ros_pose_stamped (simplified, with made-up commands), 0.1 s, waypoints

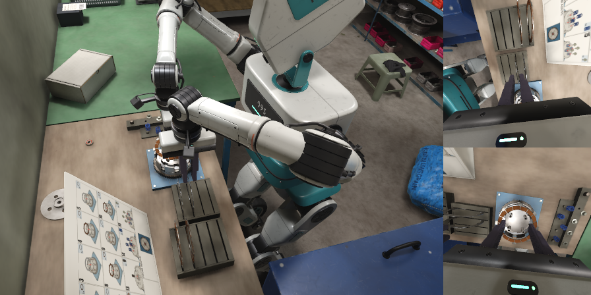R 395 -92 109, 0 0 -100, -16 -99 0, 64. L 400 74 150, 0 0 -100, 99 -16 0, 14. Base. Camera 565 572 855, -31 -59 -74, -91 41 5
right_pose: {position: {x: 0.3952, y: -0.0922, z: 0.1093}, orientation: {x: 0.997, y: -0.080, z: 0.002, w: 0.000}}
right_gripper: {position: 0.0644}
left_pose: {position: {x: 0.3996, y: 0.0739, z: 0.1504}, orientation: {x: 0.761, y: 0.649, z: 0.000, w: 0.000}}
left_gripper: {position: 0.0140}
base: {forward: 0.0000, left: 0.0000, turn_left: 0.000}

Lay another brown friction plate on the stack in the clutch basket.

right_pose: {position: {x: 0.3944, y: -0.0917, z: 0.0973}, orientation: {x: 0.997, y: -0.078, z: 0.003, w: 0.000}}
right_gripper: {position: 0.0672}
left_pose: {position: {x: 0.3996, y: 0.0739, z: 0.1374}, orientation: {x: 0.759, y: 0.651, z: -0.004, w: 0.001}}
